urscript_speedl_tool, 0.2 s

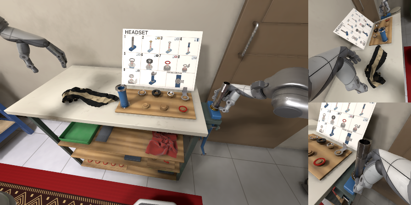R 284 364 385, -43 90 -4, -9 0 100, 20, tips 15 24 122, 17 74 124, 7 49 67, -11 47 61. L -434 214 458, 0 100 0, -82 0 -57, 81, tips 11 -2 134, 25 -100 136, 7 -100 135, -11 -100 131. Base. Head 5 42. Camera 391, 0 67 74, 100 0 0

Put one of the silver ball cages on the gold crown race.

speedl(in_tool([0.003, -0.003, 0.019, 0.00, 0.00, 0.00]), a=5) # right
rq_move(242) # right
set_thumb([0.000, 0.000, 0.000]) # right
set_index([0.000, 0.000, 0.000]) # right
set_middle([0.000, 0.000, 0.000]) # right
set_ring([0.000, 0.000, 0.000]) # right
speedl(in_tool([0.000, 0.000, 0.000, 0.00, 0.00, 0.00]), a=5) # left
rq_move(55) # left
set_thumb([0.000, 0.000, 0.000]) # left
set_index([0.000, 0.000, 0.000]) # left
set_middle([0.000, 0.000, 0.000]) # left
set_ring([0.000, 0.000, 0.000]) # left
set_base([0.000, 0.000, 0.00])
set_head([0.00, 0.00])
